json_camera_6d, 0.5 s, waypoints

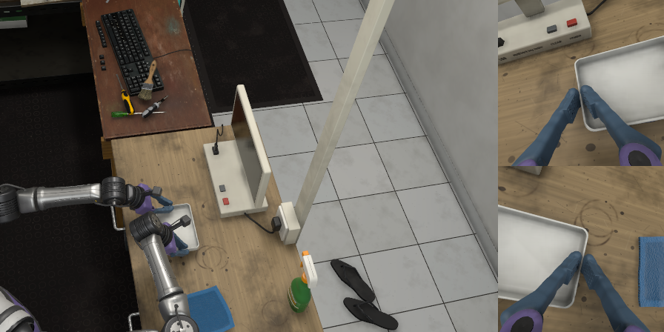R -200 253 1927, 40 41 82, 25 81 -52, 2. L -255 127 2005, 67 25 70, 24 82 -53, 2. Camera 1794, 12 -56 -82
{"right": {"position": [-0.200, 0.253, 1.927], "rotation": [0.881, -0.414, -0.230, 0.247, 0.815, -0.524], "gripper": 0.002}, "left": {"position": [-0.255, 0.127, 2.005], "rotation": [0.706, -0.520, -0.481, 0.242, 0.816, -0.526], "gripper": 0.002}}

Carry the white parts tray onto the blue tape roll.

{"right": {"position": [-0.201, 0.253, 1.928], "rotation": [0.883, -0.413, -0.223, 0.248, 0.814, -0.525], "gripper": 0.028}, "left": {"position": [-0.255, 0.129, 2.006], "rotation": [0.702, -0.519, -0.487, 0.243, 0.818, -0.522], "gripper": 0.028}}
